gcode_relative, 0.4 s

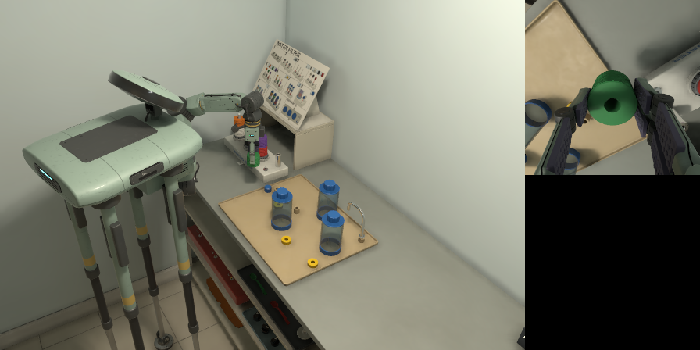R 547 -72 179, -1 -1 -100, 77 64 -1, 51. Base. Camera -617 -1264 1243, 59 57 -57, 70 -72 0

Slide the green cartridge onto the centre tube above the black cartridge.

G91 G1 X64.6 Y59.3 Z34.6 A0.0 B0.0 C0.0 S45.1
